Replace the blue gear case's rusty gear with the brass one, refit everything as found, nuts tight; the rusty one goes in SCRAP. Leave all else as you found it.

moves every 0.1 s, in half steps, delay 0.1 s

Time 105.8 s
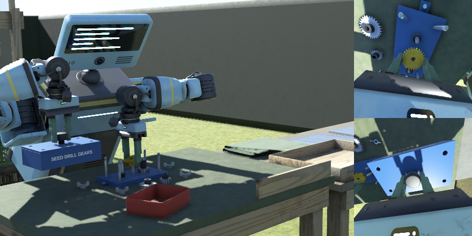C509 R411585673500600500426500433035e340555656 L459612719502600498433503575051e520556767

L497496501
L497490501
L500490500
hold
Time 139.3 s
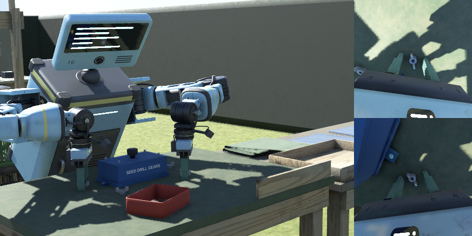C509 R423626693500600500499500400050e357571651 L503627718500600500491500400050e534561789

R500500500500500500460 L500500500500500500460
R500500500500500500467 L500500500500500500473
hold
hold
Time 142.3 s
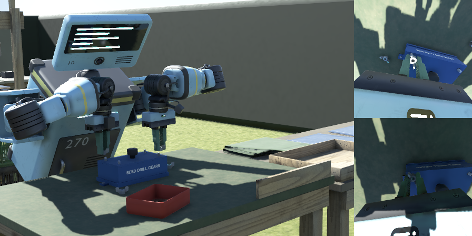C509 R437604716500600500563500578016e390566656 L482604723501600500427500432016e530551784

hold
hold
hold
R506502492 L496504509
R511506483 L491506518
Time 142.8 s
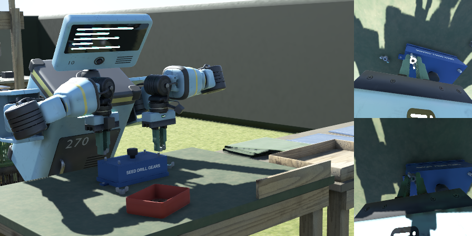C509 R437604716500600500563500577016e390566656 L482604723501600500427500432016e530551784

R507508486 L495506515
R503506493 L497506507
R503508499 L499508502
R503508499 L500508500
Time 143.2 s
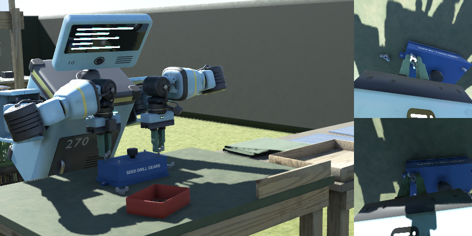C509 R438606713500600500563500577016e389567655 L481606725500600500427500432016e531552785

R500508500 L500508500
R500508500 L500510500
R500510500 L500510500
R500508500 L500508500
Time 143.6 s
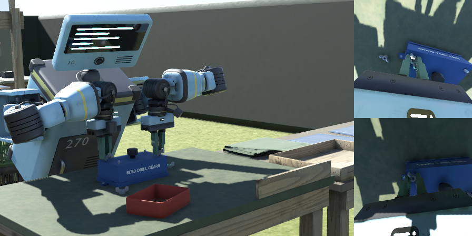C509 R438608713500600500563500577016e389568655 L481608725501600500427500432016e531553785

L500504500
R500506500
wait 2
R500506500499518502500 L500504500500520500500
R500506500499542502500 L500504500500544500500e499504497
R500506500500572500500 L500504500500572500500
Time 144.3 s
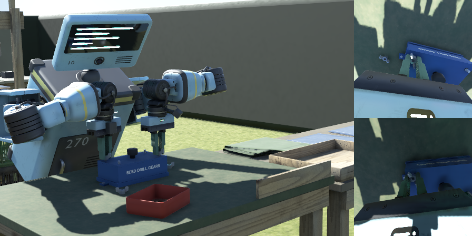C509 R438608714500600499571500571016e390568655 L481608725500600499420500439016e531554785

R500506500500596500500e494484499 L500506500500596500500
R500506500501608503500 L500506500502606501500e502514496
R500506500501610503500 L500506500502608501500
R500506500499610502500 L499506502500610500500
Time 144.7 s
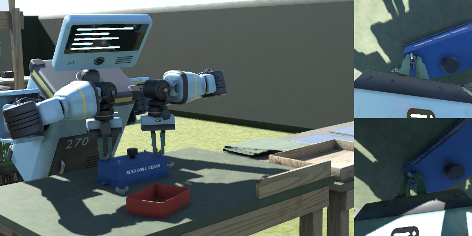C509 R438608713500600500600500507016e388564655 L481608725500600499400500505016e532557785

R500506500499610502500 L499506502500610500500e500514496
R500506500501610503500 L499506502501610498500
R500506500501602503500e495480502 L499506502501604498500
R500506500501564503500 L499506502503566499500
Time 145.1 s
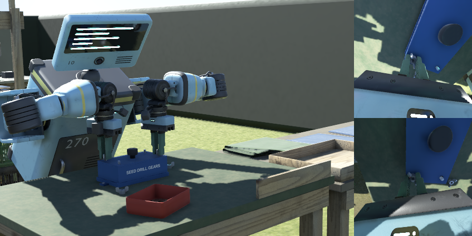C509 R438608713500600500574500433016e387560655 L481608725500600499435501576016e532560784

R500506500500524500500
hold
L500506500500502500500
hold
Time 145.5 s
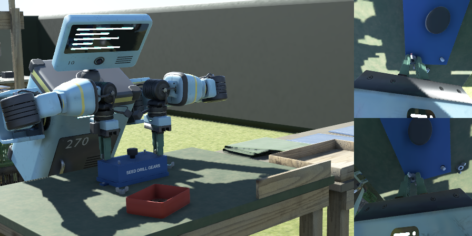C509 R438608713501600500560499420016e387559655 L481608725500600499451501587016e532560784

hold
R500506500501500503528 L499506502500500500528
hold
R500504500500500500500
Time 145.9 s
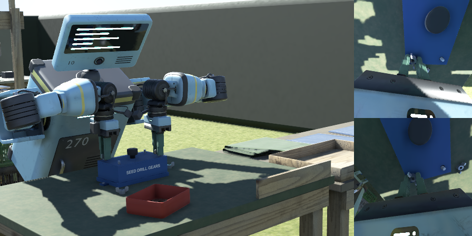C509 R438609713499600500560500420030e387560655 L480609726500600499451501587033e532560784

hold
R496498498 L502498501
R486496489 L517496511
R470494479 L534496517
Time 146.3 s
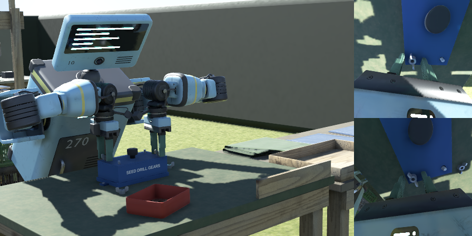C509 R438609713500600500560500420044e385560655 L481609726500600499451501587044e533560786

R455496492 L545498504
R450498511 L548500483
R459500534 L537500460
R476500549 L518500449
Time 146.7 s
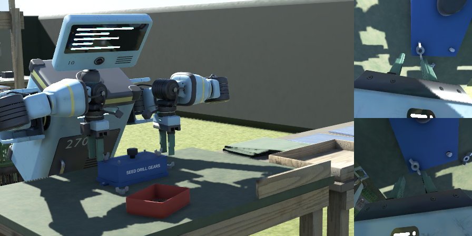C509 R430608712500600500560500420044e379560653 L490608726500600499451501587044e535562790

R503500548 L490500453e480490459
R529500541 L467500462500500500500
R542500532 L456500472
R545502522 L452502484
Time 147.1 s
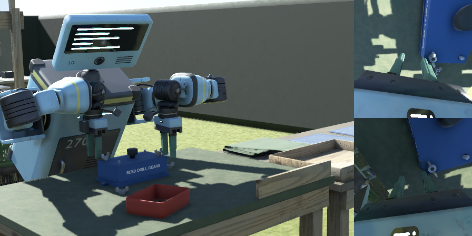C509 R429608722500600500560500420044e388558656 L488608716500600500451500587044e531561781

R545502499 L455500505
R540500477 L463500526
R523500462e481502493 L481500540
R503500457 L501500545
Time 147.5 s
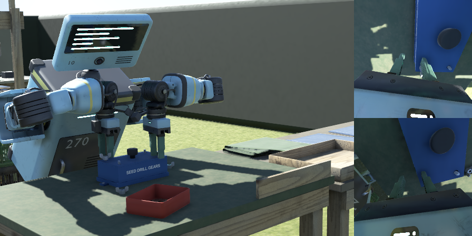C509 R439608721500600500560500420043e393558658 L478608718500600499451501587043e529560778

R482500458 L525500541
R465500467 L541500531
R455500487 L547502509
R454500507 L542502487e505498513
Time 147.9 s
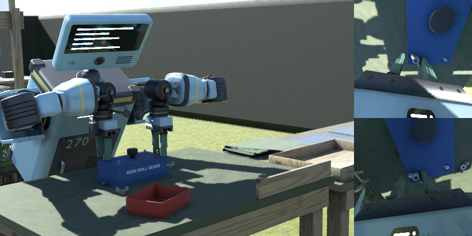C509 R435608714500600500560500420044e383559654 L484608725500600499451501587044e533562786

R465500527 L530500466
R482500542 L513498455
R508500544 L490500457
R531500537 L467500466
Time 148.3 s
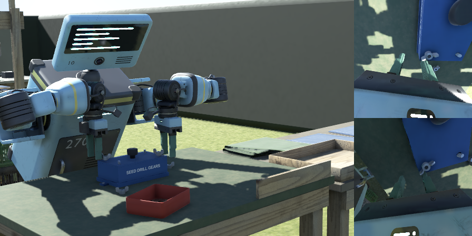C509 R429608720500600500560500420044e388558656 L489608718500600500451500587044e531561782

R544500524 L453500482
R548500507 L450500498
R539502483e511502505 L461502521
R526502464e485500495 L477500538
